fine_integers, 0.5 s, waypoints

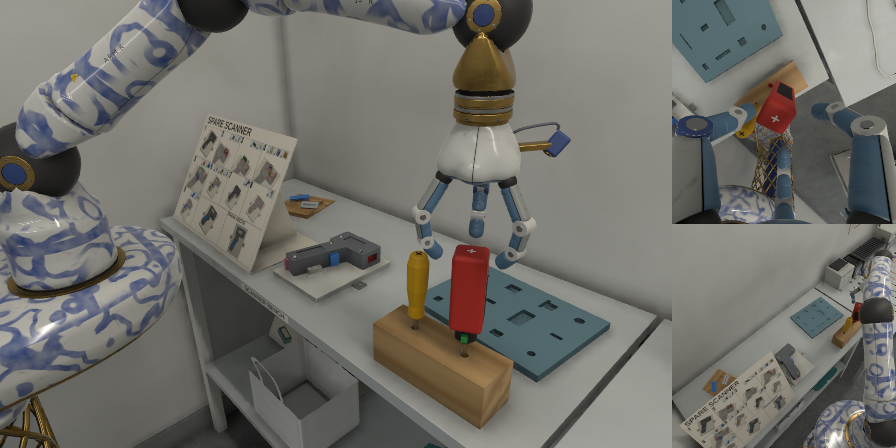R 420 -458 1042, 1 1 -100, -89 -46 -1, 70, tips 0 -44 146, 37 21 145, -37 21 145. Base. Camera -13 -743 1303, 57 71 -42, 77 -64 -5
41977,-45773,104163,-26759,16172,-60,7020,0,-4356,14562,3726,2129,14543,-3727,2112,14538,0,0,0

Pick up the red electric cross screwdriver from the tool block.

42466,-46061,94119,-26814,16079,-69,7003,0,-4334,14558,3728,2124,14548,-3729,2107,14543,4,-3,-1
